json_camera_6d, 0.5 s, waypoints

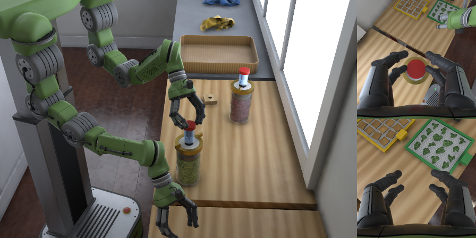R 12 336 1206, 37 92 8, -80 36 -48, 60, tips 18 -38 147, 18 38 147, -18 38 147, -18 -38 147. L 43 13 1355, 28 96 0, -90 26 -36, 35, tips 18 26 147, 18 -25 147, -18 -28 147, -18 28 147. Base. Camera 1111, 0 -80 -61
{"right": {"position": [0.012, 0.336, 1.206], "rotation": [0.467, -0.117, -0.877, -0.801, 0.364, -0.475], "gripper": 0.060, "thumb": [0.018, -0.038, 0.147], "index": [0.018, 0.038, 0.147], "middle": [-0.018, 0.038, 0.147], "ring": [-0.018, -0.038, 0.147]}, "left": {"position": [0.043, 0.013, 1.355], "rotation": [0.342, -0.098, -0.935, -0.897, 0.263, -0.355], "gripper": 0.035, "thumb": [0.018, 0.026, 0.147], "index": [0.018, -0.025, 0.147], "middle": [-0.018, -0.028, 0.147], "ring": [-0.018, 0.028, 0.147]}, "base": [0.000, 0.000, 0.000]}

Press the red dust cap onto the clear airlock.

{"right": {"position": [0.012, 0.336, 1.205], "rotation": [0.467, -0.118, -0.876, -0.801, 0.364, -0.476], "gripper": 0.061, "thumb": [0.018, -0.038, 0.147], "index": [0.018, 0.038, 0.147], "middle": [-0.018, 0.038, 0.147], "ring": [-0.018, -0.038, 0.147]}, "left": {"position": [0.042, 0.026, 1.366], "rotation": [0.341, -0.099, -0.935, -0.897, 0.264, -0.355], "gripper": 0.034, "thumb": [0.018, 0.025, 0.147], "index": [0.018, -0.025, 0.147], "middle": [-0.018, -0.001, 0.138], "ring": [-0.018, 0.001, 0.138]}, "base": [0.000, 0.000, 0.000]}
